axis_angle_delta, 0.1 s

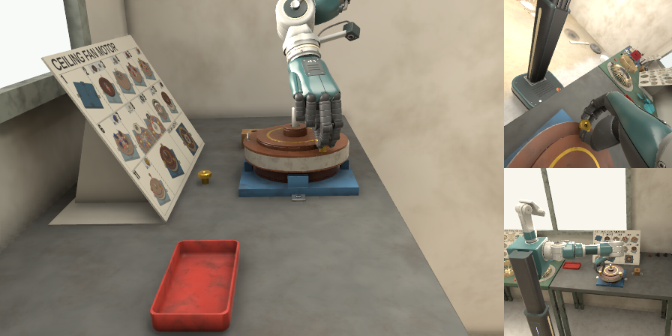R 383 -325 99, -1 0 -100, -26 97 0, 15, tips 14 31 124, 24 62 125, 5 61 126, -10 43 56, -22 42 51. Base. Camera 457 462 332, 6 -94 -34, -100 -5 -4

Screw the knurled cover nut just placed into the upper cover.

position: 0.1 0.0 0.0; rotation: -0.01 -0.05 -1.00 13.5; gripper: 0.0; thumb: 0.4 2.6 -1.0; index: -0.3 -1.3 -0.5; middle: 0.0 -1.3 -0.6; ring: 0.0 0.0 0.0; little: 0.0 -0.1 0.0
base: 0.0 0.0 0.0
